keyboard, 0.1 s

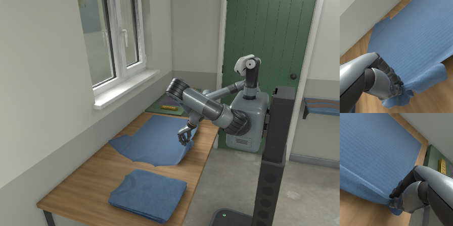R 202 851 1772, 14 99 -6, -93 15 35, 0, tips 15 39 125, 24 52 125, 6 54 125, -13 48 121. L 84 790 1293, 14 99 -6, 92 -15 -35, 0, tips 16 -38 125, 24 -50 125, 6 -51 126, -13 -47 121. Base. Camera 895, -1 41 91, 100 3 0

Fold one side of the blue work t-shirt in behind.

R> a4 r3 w1 L> a11 r4 w3 l1
